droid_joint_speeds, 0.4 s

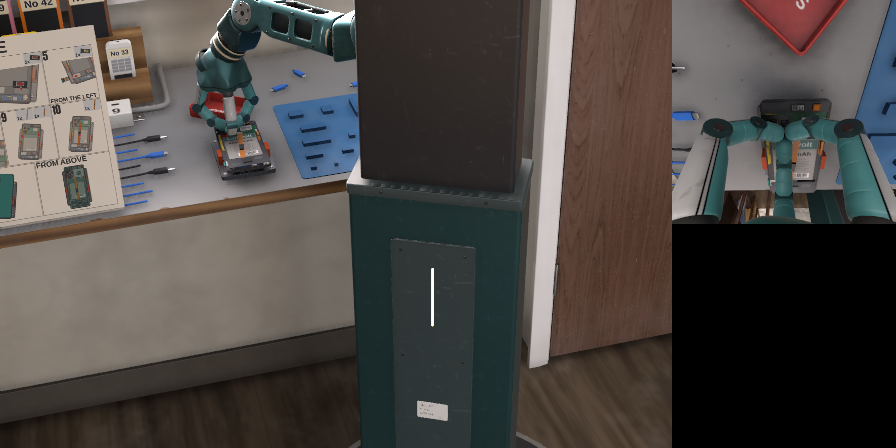R joints -68 18 73 15 -54 156, 230 444 30, 0 0 -100, -4 -100 0, 4, tips 0 -9 136, 9 5 138, -10 6 138. Torso joints 821. Base. Camera -1395 -237 979, 80 24 -55, 26 -96 -5

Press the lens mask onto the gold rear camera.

[0.00, 0.00, 0.00, 0.00, 0.00, 0.00, 0.98, 0.000, -0.015, 0.008, 0.024, 0.010, 0.016, -0.024, 0.011, 0.016, 0.000, 0.000, 0.000, 0.000]
